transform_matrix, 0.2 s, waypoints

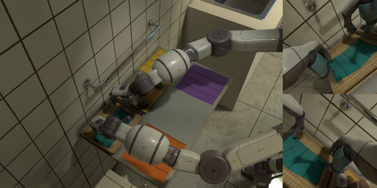R 960 202 86, 10 -2 -99, 99 -6 10, 36, tips 21 30 153, 30 86 155, 6 86 154. L 974 399 74, 5 -1 -100, -92 40 -5, 34, tips 21 -31 153, 30 -85 154, 6 -85 154. Base. Camera 507 987 1278, 24 -58 -78, -94 -35 -2
right matrix: 0.066 0.993 0.100 0.960 0.998 -0.064 -0.025 0.202 -0.018 0.102 -0.995 0.086; gripper: 0.036; thumb: 0.021 0.030 0.153; index: 0.030 0.086 0.155; middle: 0.006 0.086 0.154
left matrix: -0.396 -0.917 0.047 0.974 -0.918 0.396 -0.010 0.399 -0.010 -0.047 -0.999 0.074; gripper: 0.034; thumb: 0.021 -0.031 0.153; index: 0.030 -0.085 0.154; middle: 0.006 -0.085 0.154
base: 0.000 0.000 0.000

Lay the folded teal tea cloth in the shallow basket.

right matrix: 0.066 0.993 0.100 0.960 0.998 -0.064 -0.025 0.202 -0.018 0.101 -0.995 0.085; middle: 0.006 0.087 0.154
left matrix: -0.384 -0.923 0.034 0.970 -0.923 0.384 -0.012 0.400 -0.002 -0.036 -0.999 0.068; gripper: 0.036; thumb: 0.021 -0.030 0.153; index: 0.030 -0.086 0.154; middle: 0.006 -0.087 0.154
